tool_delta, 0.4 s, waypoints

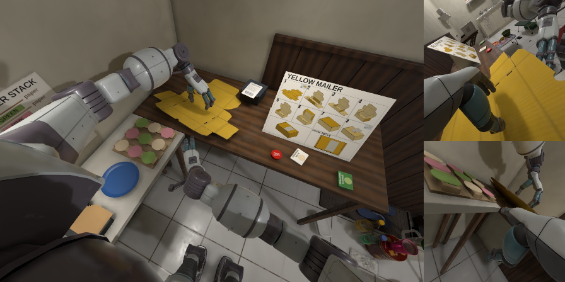R -97 770 364, -3 97 26, -15 -26 95, 119, tips 22 27 153, 37 177 120, 6 190 126. L -65 653 669, -1 100 1, -87 -1 49, 76, tips 22 -10 153, 30 -105 154, 6 -107 155. Base. Camera 1522, 0 84 54, 100 0 0

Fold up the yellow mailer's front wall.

R500495514500500500500t499500500i500499501m501497503 L533510537501500504499t500500500i500500500m500501500
